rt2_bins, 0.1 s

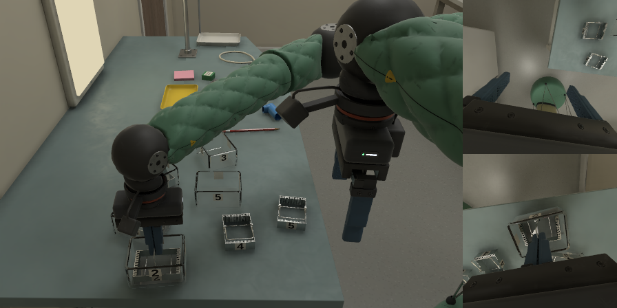R 938 192 65, 0 0 -100, 98 19 0, 1. L 640 277 280, 0 0 -100, 0 -100 0, 110. Camera 744 686 615, 9 -82 -56, -99 -11 0

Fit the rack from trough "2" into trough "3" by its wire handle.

0 128 128 129 128 128 128 255 128 128 128 128 128 128 0
